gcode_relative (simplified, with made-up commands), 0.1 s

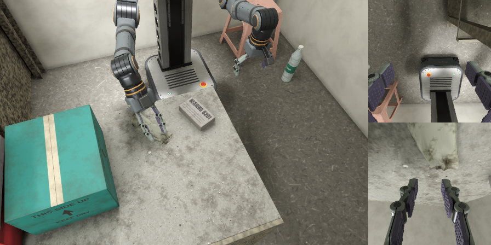R 754 -324 839, 57 20 -80, -32 95 0, 38. L 597 96 828, 0 0 -100, 0 -100 0, 106. Camera 1212 -388 1590, -52 18 -84, 32 95 1

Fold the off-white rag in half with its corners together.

T1 G91 G1 X-12.4 Y-8.1 Z1.7 A-0.9 B2.4 C-2.0 S51.0
